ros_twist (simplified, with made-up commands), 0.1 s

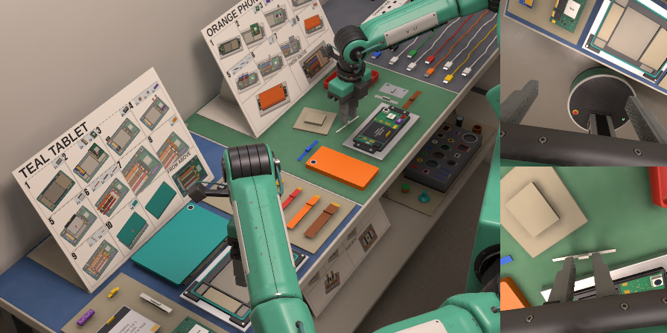R 511 -434 32, 1 0 -100, -43 -90 0, 22. L 511 246 227, 0 0 -100, 0 -100 0, 110. Base. Camera 137 1173 1318, 28 -70 -66, -94 -34 -4

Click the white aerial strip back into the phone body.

right_twist: {linear: {x: 0.001, y: 0.000, z: -0.026}, angular: {x: 0.00, y: 0.00, z: 0.00}}
right_gripper: {position: 0.022}
left_twist: {linear: {x: 0.000, y: 0.000, z: 0.000}, angular: {x: 0.00, y: 0.00, z: 0.00}}
left_gripper: {position: 0.110}
cmd_vel: {linear: {x: 0.000, y: 0.000}, angular: {z: 0.00}}
